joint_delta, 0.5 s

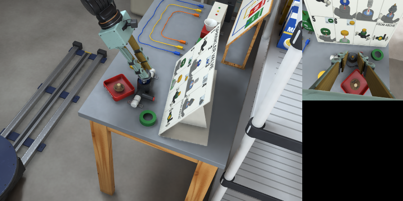R joints -36 48 111 -116 18 -36, 802 439 128, 54 5 -84, 8 -100 0, 36. Torso joints 228. Camera 1111 -442 1083, -18 60 -78, 93 36 6

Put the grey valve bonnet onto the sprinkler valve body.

R500514500465507538490
